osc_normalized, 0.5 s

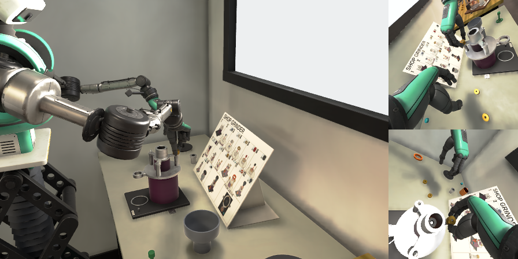R 479 1 193, 0 0 -100, 55 84 0, 16, tips 11 31 124, 24 61 125, 6 62 125, -10 43 56, -22 41 51. L 483 210 201, 0 -1 -100, -50 87 -1, 47, tips 15 -15 124, 24 -78 125, 6 -78 125, -10 -40 66, -21 -39 60. Base. Camera 172 -972 651, 34 87 -35, 93 -37 -2

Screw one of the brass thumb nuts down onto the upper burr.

[0.000, 0.003, 0.001, 0.002, 0.000, -0.032, 0.98, 0.009, -0.016, 0.009, 0.000, 0.000, 0.000, 0.001, 0.009, 0.005, 0.000, 0.000, 0.000, 0.000, 0.000, 0.000, -0.001, -0.007, -0.026, 0.000, 0.000, 0.014, 0.03, -0.001, -0.009, 0.000, 0.000, 0.009, 0.000, 0.000, 0.010, 0.000, 0.000, 0.000, 0.000, 0.000, 0.000, 0.000, 0.000, 0.000, 0.000]
